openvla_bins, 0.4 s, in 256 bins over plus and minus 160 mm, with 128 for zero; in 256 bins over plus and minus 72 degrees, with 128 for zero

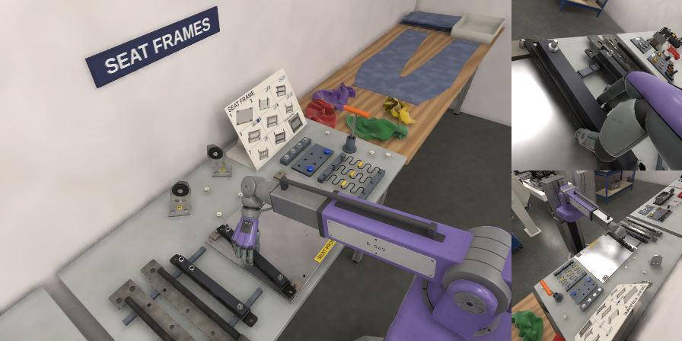R -10 277 1115, 9 79 61, -33 60 -73, 34, tips 23 24 122, 21 76 123, 5 69 123, -12 64 118, -27 69 108. Base. Camera 999, -4 -73 -68

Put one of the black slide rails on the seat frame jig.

123 133 125 127 125 124 51 128 128 128 128 128 128 128 128 128 128 128 129 128 128 128 128 128 128
